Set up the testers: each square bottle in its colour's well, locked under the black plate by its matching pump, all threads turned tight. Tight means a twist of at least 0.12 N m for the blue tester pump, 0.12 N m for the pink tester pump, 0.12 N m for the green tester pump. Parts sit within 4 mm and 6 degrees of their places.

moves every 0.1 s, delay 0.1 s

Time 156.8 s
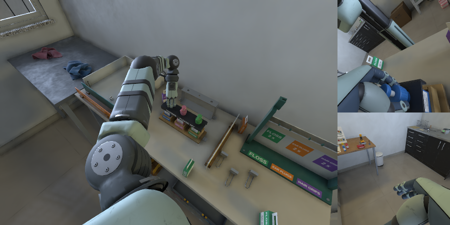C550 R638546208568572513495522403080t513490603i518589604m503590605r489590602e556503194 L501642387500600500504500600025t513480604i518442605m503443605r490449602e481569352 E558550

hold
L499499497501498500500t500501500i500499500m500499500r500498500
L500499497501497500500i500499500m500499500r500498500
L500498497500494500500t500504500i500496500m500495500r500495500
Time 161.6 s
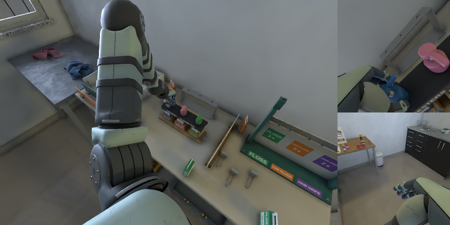C550 R638546209568572513495522403080t513490603i518589604m503590605r489590602e556503194 L502642387500600499441499420024t514479604i518443605m503442605r490448602e476531339 E558550

L501499498501553499500t500479493
L500499498501552499500t500483495i499510497m501507498
L499499499500552500500t500481494i499511497m501508497
L500499499500552500500
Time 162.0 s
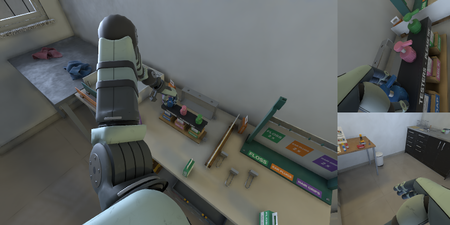C550 R638546209568572513495522403080t513490603i518589604m503590605r489590602e556503194 L502642386500600500401500484024t513479604i518443605m503442606r490448602e470539344 E558550

L500499498500552499500
L499499498500552499500t501478493i499513496
L499499498500552500500t501477492i499514496m500509497
L499499499500552500500t499477492
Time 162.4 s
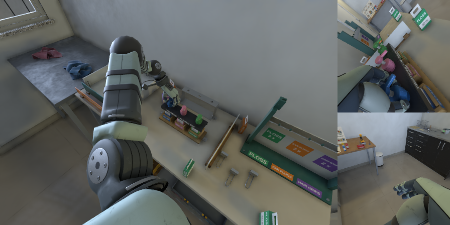C550 R638546208568572513495522403080t513490603i518589604m503590605r489590602e556503194 L502642386499600501425499566023t517479604i518443605m503443605r490448602e472557350 E558550

L499499499499551500500t496477492e514534506
L499499498499535500500
Lt492479493i500517495
L500498497500503500500
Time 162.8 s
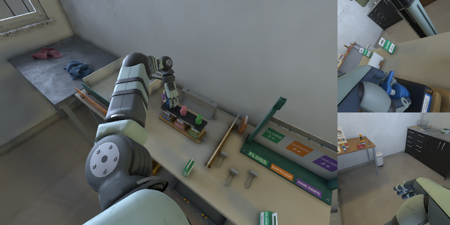C550 R638546208568572513495522403080t513490603i518589604m503590605r489590602e556503194 L501642387499600500465500594022t520478604i517442606m502445605r490448602e475566352 E558550

Lt490478492m502506498
Lt492481494i499514496m501505498
L500499498500498500500t496492498i499506498m501502499
L500499498501496500500t501500500i499500500m499500500
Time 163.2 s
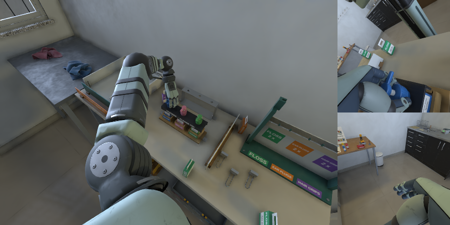C550 R638546208568572513495522403080t513490603i518589604m503590605r489590602e556503193 L501642386500600500465500594022t520478604i517442606m503445605r490448602e476566352 E558550

L500498498501496500500t500501500i501499500r500499500
Lm500499500r500498500
L500499498t499501500i500499500
Li500499500m501498500r500498500
L499491498t498505500i500495500m500494500r500494500
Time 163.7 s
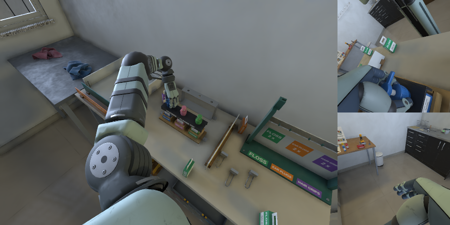C550 R638546208568572513495522403080t513490603i518589604m503590605r489590602e556503194 L501642387500600500461500592026t521480604i518440606m502443605r489447602e475566352 E558550

L499480498t495502500i500499500m500497500r500495500
L499468498499499500500t495504500i500497500m500496500r500492500
L497459498499496500500t495501500i500500499m501499500r500495500
L490462498495484502500t497504500i500496499m501495500r500493500
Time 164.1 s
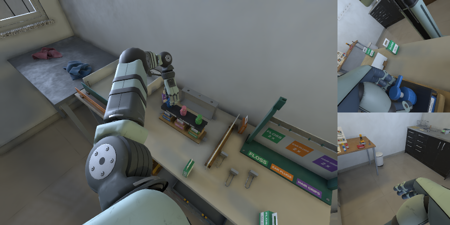C550 R638546208568572513495522403080t513490603i518589604m503590605r489590602e556503194 L501633387500600499460500591034t516484604i518437606m502439605r489439602e472559351 E558550

L482472499491471504500t498501500i500499500m501499500r500498500
L476482500488463504500t498504500i500496500m500496500r500496500
L475486500488461504500t499501500i500499500m500499500r500499500
L476488500487461505500t499504500i500496500m500495500r500495500
